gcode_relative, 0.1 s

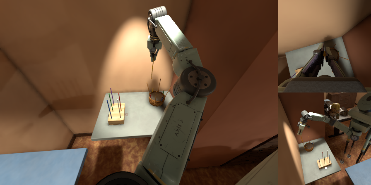R 793 -397 367, 38 -26 -89, -59 -81 -2, 3. Base. Head -24 38. Camera 234 -35 577, 72 -32 -62, -41 -91 0

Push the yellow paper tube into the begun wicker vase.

G91 G1 X-1.8 Y-3.4 Z-16.8 A0.3 B-0.3 C-0.3 S0.2
